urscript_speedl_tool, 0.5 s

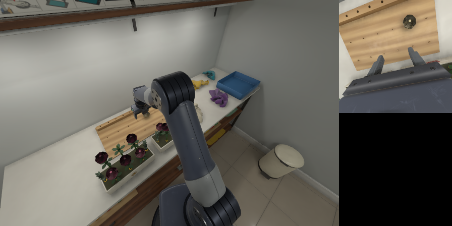R -185 598 556, -19 95 23, 77 0 64, 70. Base. Camera 774, 0 72 69, 100 0 0

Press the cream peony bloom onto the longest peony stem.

speedl(in_tool([0.085, 0.111, 0.168, -0.08, 0.00, 0.28]), a=5)
rq_move(93)
set_base([0.000, 0.000, 0.000])
